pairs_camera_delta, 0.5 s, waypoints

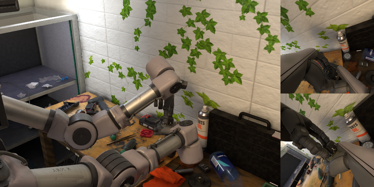R 54 131 1147, -83 -6 55, 55 -23 81, 3, tips 28 65 99, 26 108 122, 5 57 121, -11 54 122, -40 102 103. L 100 89 1114, -1 97 24, -23 23 -94, 45, tips 16 -17 124, 23 -76 126, 5 -77 125, -11 -40 64, -27 -38 58. Base. Camera 1462, -3 -90 -43

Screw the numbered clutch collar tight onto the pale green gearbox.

R: position x=+0 y=-1 z=+0 rotation rx=+0.1 ry=-0.2 rz=-0.1 grip=-3 thumb thumb_x=+0 thumb_y=+19 thumb_z=-25 index index_x=+0 index_y=-1 index_z=+1 middle middle_x=+0 middle_y=-7 middle_z=-3 ring ring_x=+0 ring_y=+0 ring_z=+0 little little_x=+0 little_y=-1 little_z=+1 | L: position x=-2 y=+0 z=+0 rotation rx=-0.5 ry=+61.4 rz=+15.4 grip=-15 thumb thumb_x=+3 thumb_y=-43 thumb_z=-16 index index_x=-2 index_y=+24 index_z=-7 middle middle_x=+0 middle_y=+23 middle_z=-8 ring ring_x=+0 ring_y=-1 ring_z=-6 little little_x=+0 little_y=+0 little_z=-4 | base forward=+0 left=+1 turn_left=+0.0
